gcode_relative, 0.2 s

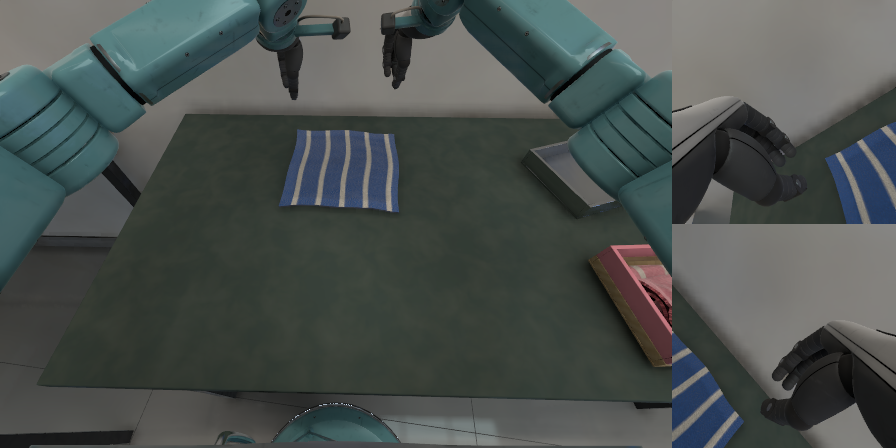R 748 -113 178, 9 2 -100, 98 18 9, 22, tips 15 28 124, 21 66 125, 4 66 126. L 710 83 178, 9 1 -100, -98 -18 -9, 22, tips 15 -28 124, 21 -65 125, 4 -65 126. Base. Head 0 55. Camera 185 0 468, 57 0 -82, 0 -100 0

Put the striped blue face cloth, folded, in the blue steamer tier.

T1 G91 G1 X-6.9 Y0.0 Z-4.0 A0.0 B0.0 C-1.0 S29.3
T1 M100 (thumb) 0.1 -6.1 0.0
T1 M100 (index) 0.0 6.0 0.0
T1 M100 (middle) 0.0 6.1 0.0
T2 G91 G1 X-2.4 Y-1.1 Z-4.9 A0.0 B0.6 C-1.0 S28.8
T2 M100 (thumb) 0.0 6.1 0.0
T2 M100 (index) 0.0 -6.1 0.0
T2 M100 (middle) 0.0 -6.9 0.8
